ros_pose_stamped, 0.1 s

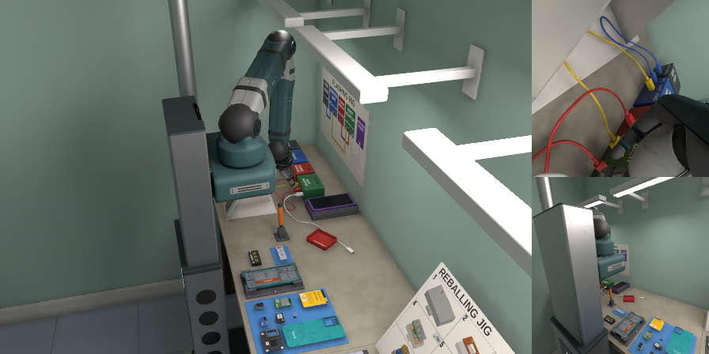R 308 313 61, 40 -15 -91, 7 99 -13, 5, tips 15 33 124, 15 61 125, 7 44 74. Base. Camera -165 -1259 1095, 19 83 -52, 97 -24 -3
pose: {position: {x: 0.3083, y: 0.3132, z: 0.0612}, orientation: {x: 0.021, y: 0.976, z: -0.070, w: 0.204}}
gripper: {position: 0.0045}
thumb: {thumb_x: 0.0151, thumb_y: 0.0329, thumb_z: 0.1245}
index: {index_x: 0.0154, index_y: 0.0611, index_z: 0.1253}
middle: {middle_x: 0.0066, middle_y: 0.0438, middle_z: 0.0741}
base: {forward: 0.0000, left: 0.0000, turn_left: 0.000}

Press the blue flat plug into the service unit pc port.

pose: {position: {x: 0.3096, y: 0.3130, z: 0.0583}, orientation: {x: 0.025, y: 0.971, z: -0.041, w: 0.233}}
gripper: {position: 0.0064}
thumb: {thumb_x: 0.0151, thumb_y: 0.0309, thumb_z: 0.1245}
index: {index_x: 0.0154, index_y: 0.0631, index_z: 0.1253}
middle: {middle_x: 0.0066, middle_y: 0.0438, middle_z: 0.0742}
base: {forward: 0.0002, left: 0.0000, turn_left: -0.001}
